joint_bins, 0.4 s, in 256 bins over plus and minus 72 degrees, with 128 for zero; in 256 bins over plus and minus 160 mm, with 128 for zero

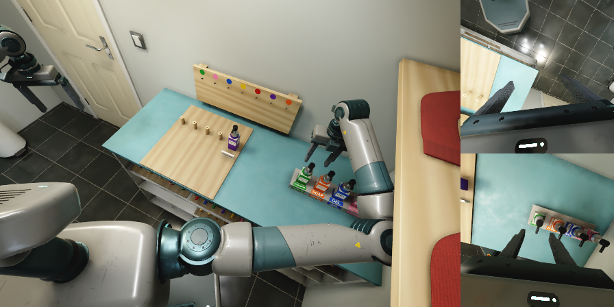R joints 80 98 -61 100 -85 109 26, 361 -686 231, 0 0 -100, -39 -92 0, 64. L joints 118 41 -103 86 -70 97 -136, 640 289 307, 0 0 -100, 0 100 0, 128. Torso joints 702. Base. Camera -26 -279 894, 56 -9 -82, -11 -99 4

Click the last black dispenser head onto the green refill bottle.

128 128 129 129 129 129 129 128 128 128 128 128 128 128 128 255 128 128 128 128
